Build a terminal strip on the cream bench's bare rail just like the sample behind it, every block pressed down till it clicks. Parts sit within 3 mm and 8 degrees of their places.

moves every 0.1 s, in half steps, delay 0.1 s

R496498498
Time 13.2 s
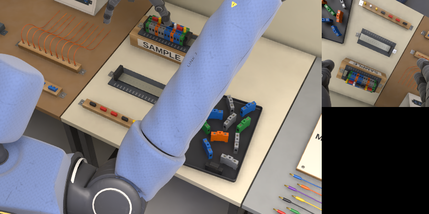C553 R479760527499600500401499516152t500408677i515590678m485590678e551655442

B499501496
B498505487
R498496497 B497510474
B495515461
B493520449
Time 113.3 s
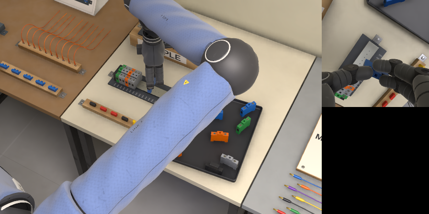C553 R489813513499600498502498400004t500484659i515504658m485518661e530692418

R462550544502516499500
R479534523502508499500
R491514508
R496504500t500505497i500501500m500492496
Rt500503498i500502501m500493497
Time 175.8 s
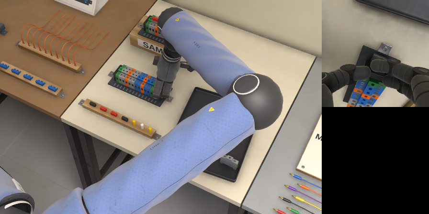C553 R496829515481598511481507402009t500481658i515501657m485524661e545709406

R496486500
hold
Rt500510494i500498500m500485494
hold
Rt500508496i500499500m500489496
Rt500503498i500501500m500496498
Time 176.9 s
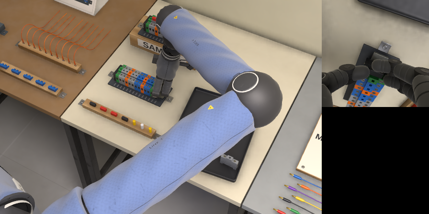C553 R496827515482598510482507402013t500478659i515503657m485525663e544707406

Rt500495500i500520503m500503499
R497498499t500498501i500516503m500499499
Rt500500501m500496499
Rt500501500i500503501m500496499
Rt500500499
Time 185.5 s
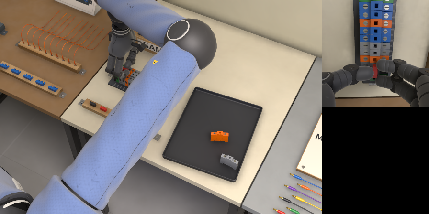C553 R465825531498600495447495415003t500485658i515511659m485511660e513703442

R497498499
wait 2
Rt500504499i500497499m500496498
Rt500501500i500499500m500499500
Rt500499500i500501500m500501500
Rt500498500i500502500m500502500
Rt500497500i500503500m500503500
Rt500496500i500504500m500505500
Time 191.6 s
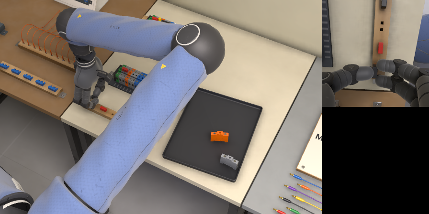C553 R441826504500600500450500414003t500485658i515511659m485511660e517702438

R577464553e510482482
R584482560498500501500e506494491
R586492563498500501500e503500498
R581498560
R572498553499500498500
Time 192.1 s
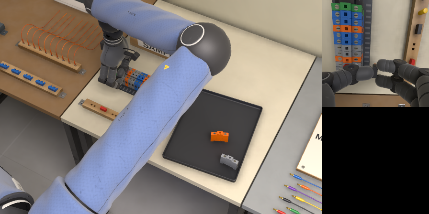C553 R462820519498600498450497414003t500485658i515511659m485511660e519698433

R555500541
R530504524
R514504510
hold
hold
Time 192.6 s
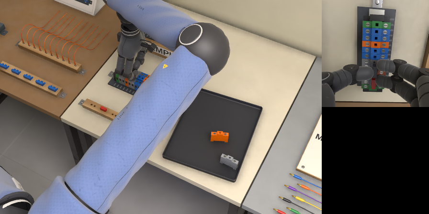C553 R473821526499600497450497414003t500485658i515511659m485511660e519699435

hold
R496500500502500499500
R496504500503500501500
R497504499
R499504498
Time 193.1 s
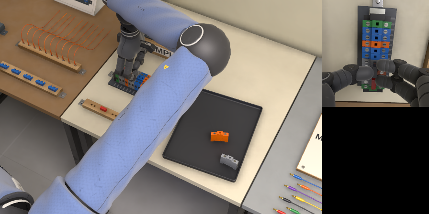C553 R473822526499600498450498414003t500485658i515511659m485511660e520700434

R497504499
R497504499
R498506501
R498506501
R497504499
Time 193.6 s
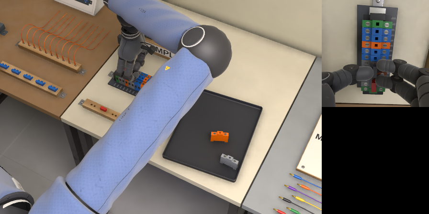C553 R473823526498600499450498414003t500485658i515511659m485511660e520701434

hold
hold
hold
R497502502
R498508501
R497510499
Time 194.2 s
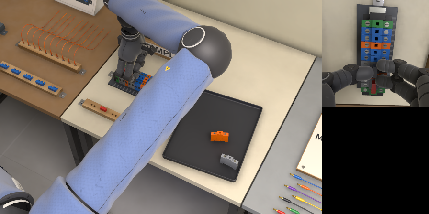C553 R473824526498600499450498414003t500485658i515511659m485511660e520702435

R497510499
hold
hold
R497502499
R497498499
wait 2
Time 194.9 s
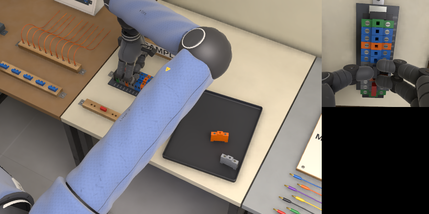C553 R473825526498600499450498414003t500485657i515511659m485511660e520702435

Rt500503499i500497499m500496498
Rt500501500i500499500m500499500
Rt500499500i500501500m500501500
Rt500498500i500502500m500502500
Rt500497500i500503500m500504500
Rt500496500i500504500m500505500
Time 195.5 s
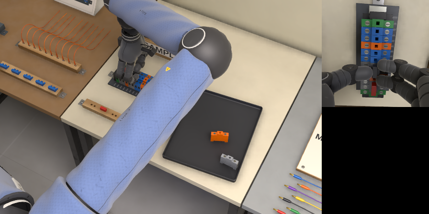C553 R473825526498600499450498414007t500483658i515513659m485513660e520702435

Rt500493500i500507500m500509500
Rt500496500m500509500
Rm500506500
Rt500500501i500502501m500501501
R497496499
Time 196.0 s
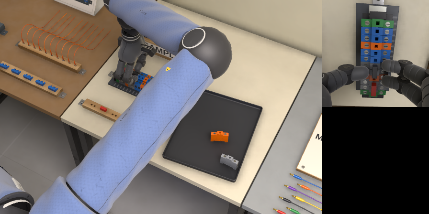C553 R473825526498600499450498414021t500478658i515520660m485522660e520703435

R497488499m500499500
R497478499
R495470492
R492468477
R488478448e518480469
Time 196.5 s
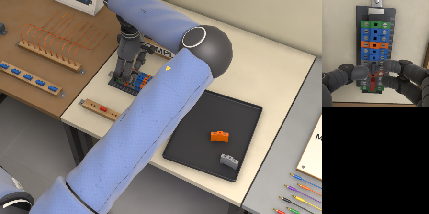C553 R473821525499600499450498414021t500477659i515521660m485521660e521700434

R485492424502498499500
R480498406
R478498400
R476506396499500498500
R477516401
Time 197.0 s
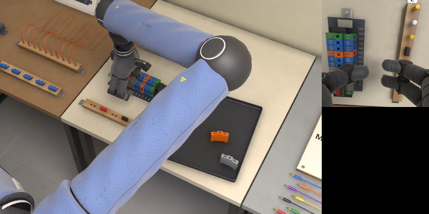C553 R469819506499600500451500413021t500477659i515521660m485521660e529696422

R481532415e528514470
R486542433
R488536460498498501500
R494524483
hold
